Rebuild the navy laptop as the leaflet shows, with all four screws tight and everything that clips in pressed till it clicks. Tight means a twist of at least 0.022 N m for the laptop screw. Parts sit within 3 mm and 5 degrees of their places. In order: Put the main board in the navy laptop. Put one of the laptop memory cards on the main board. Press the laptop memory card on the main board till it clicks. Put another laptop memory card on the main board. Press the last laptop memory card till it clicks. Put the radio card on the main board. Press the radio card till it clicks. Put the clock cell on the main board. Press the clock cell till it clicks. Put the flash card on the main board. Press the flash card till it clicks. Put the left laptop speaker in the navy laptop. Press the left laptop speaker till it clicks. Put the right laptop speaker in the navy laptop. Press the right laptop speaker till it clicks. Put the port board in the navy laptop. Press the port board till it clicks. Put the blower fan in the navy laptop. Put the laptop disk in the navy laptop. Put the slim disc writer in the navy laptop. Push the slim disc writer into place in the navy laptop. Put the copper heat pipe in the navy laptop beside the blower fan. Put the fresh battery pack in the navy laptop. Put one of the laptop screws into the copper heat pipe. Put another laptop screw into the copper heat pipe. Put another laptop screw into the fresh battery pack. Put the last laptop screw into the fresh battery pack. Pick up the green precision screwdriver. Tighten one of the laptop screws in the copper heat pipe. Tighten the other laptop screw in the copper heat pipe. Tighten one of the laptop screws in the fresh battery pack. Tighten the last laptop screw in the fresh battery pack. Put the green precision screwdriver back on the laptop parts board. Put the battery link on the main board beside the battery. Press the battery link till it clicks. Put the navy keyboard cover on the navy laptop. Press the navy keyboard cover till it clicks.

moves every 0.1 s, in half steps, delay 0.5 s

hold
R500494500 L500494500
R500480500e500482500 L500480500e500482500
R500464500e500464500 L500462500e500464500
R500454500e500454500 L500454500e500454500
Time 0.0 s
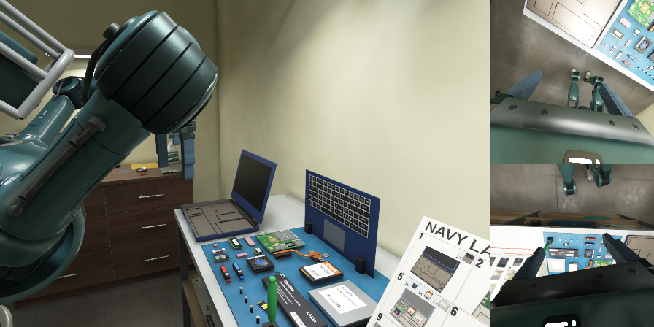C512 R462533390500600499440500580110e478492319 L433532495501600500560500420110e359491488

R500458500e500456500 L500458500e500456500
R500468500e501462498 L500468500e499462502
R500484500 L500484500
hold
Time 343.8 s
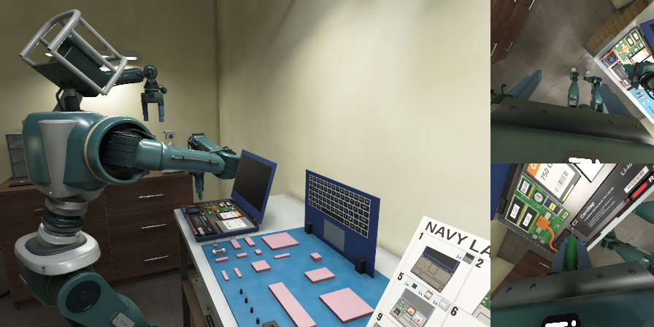C512 R449593544500600500493500400017e482546477 L391521592501600500578500438110e321480566

R500500500501374498500
R501500498500376500500
R500500500500376500500
R502500501500374500500
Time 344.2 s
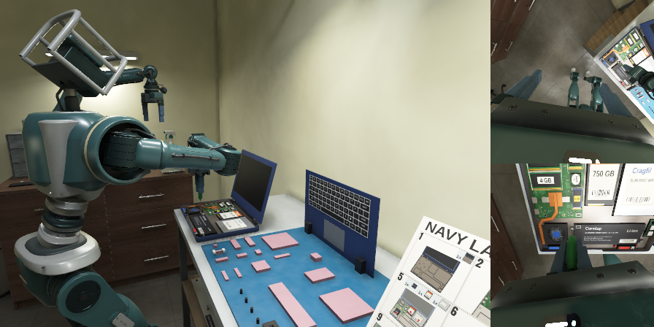C512 R449593544500600500574500432017e483544477 L391521592501600500578500438110e321480566

R500500500500374500500
R502498501500376500500
R502498501500376500500
R502500501501374498500
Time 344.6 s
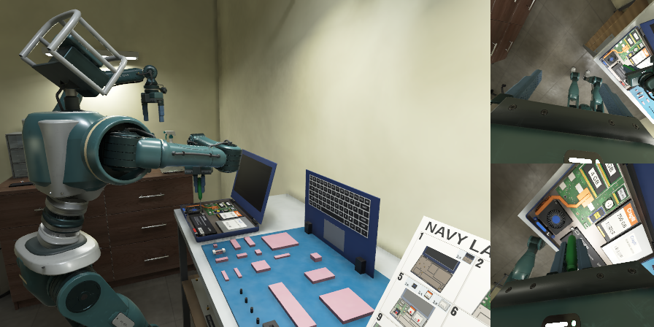C512 R449593544500600500599500516017e483541477 L391521592501600500578500438110e321480566

R500500500501374498500
R500500500500374500500
R500500500500376500500
R501500503500376500500
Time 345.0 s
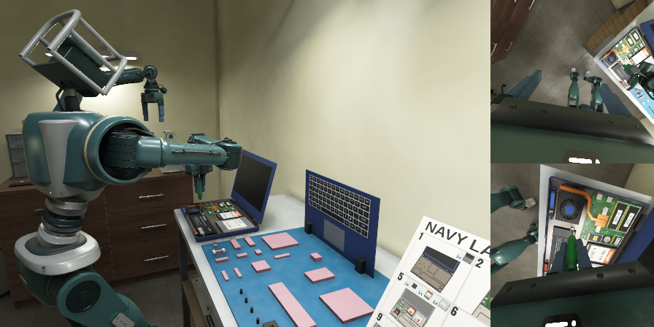C512 R449593544500600500549500587017e484539477 L391521592501600500578500438110e321480566

R499500502501374498500
R499500502501374498500
R500500500501376498500
R500500500498384499500
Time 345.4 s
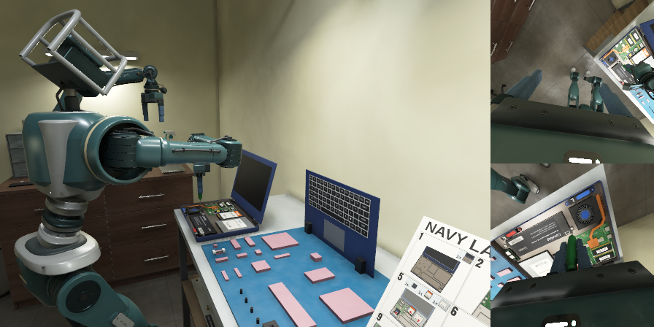C512 R449593544500600500462500593017e484538477 L391521592501600500578500438110e321480566

R500506500498424499500
R499512502500478500500
R500510500500544500500
R500508500502596501500
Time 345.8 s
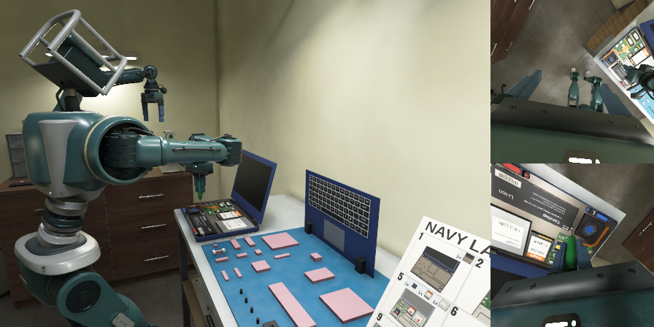C512 R449593544500600501404500528017e484536477 L391521592501600500578500438110e321480566

R500508500502620501500
R500508500502626501500
R500508500502628501500
R500508500502628501500
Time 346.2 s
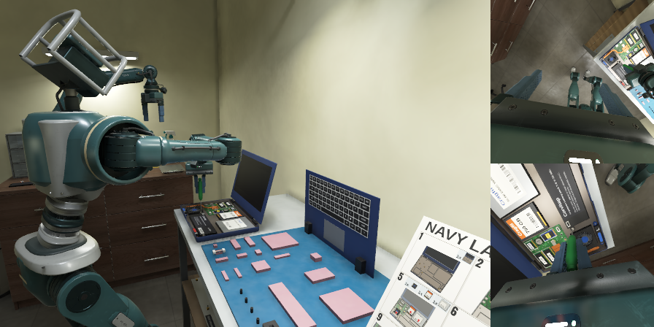C512 R449594544500600500401500489017e484536478 L391520591501600500578500438110e321480566

R500508500502628501500
R500508500502628501500
R500508500502628501500
R500508500502628501500
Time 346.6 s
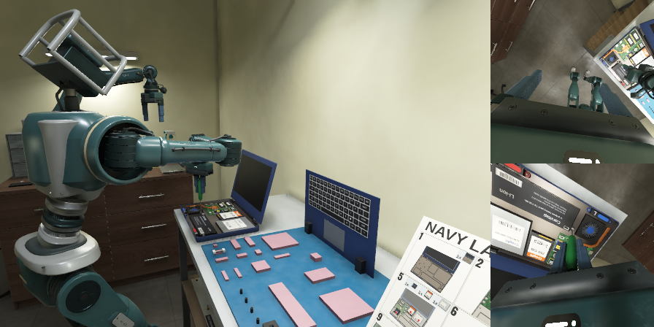C512 R449594544501600500425501566017e484538477 L391521591501600501578500438110e321480566

R500508500502628501500
R500508500502628501500
R501508503500628500500
R501508503500628500500
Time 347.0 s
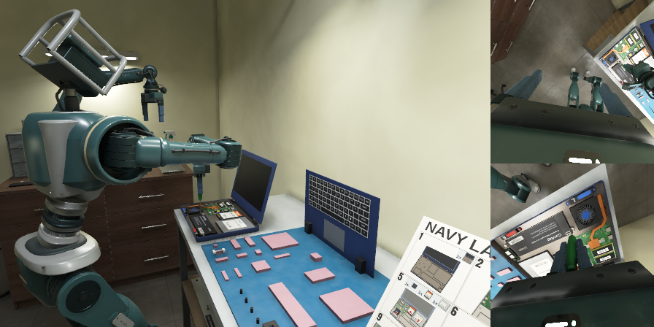C512 R449594543500600499505501600017e483540477 L391521591501600500578500438110e321480566

R499508502501628498500
R500508500501628498500
R502508501500628500500
R502508501500628500500
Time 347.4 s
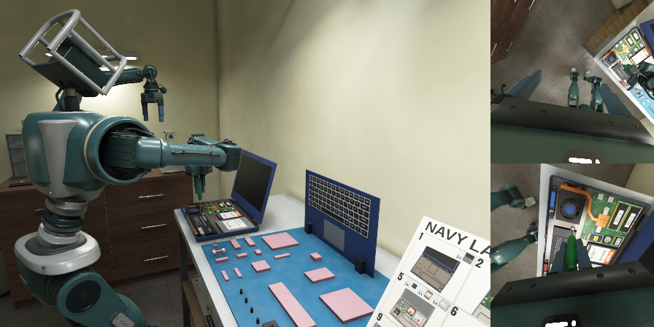C512 R449594543500600500582500558017e483542477 L391521591501600500578500438110e321480566

R502508501500628500500
R502508501500628500500
R502508501500628500500
R502508501498628499500
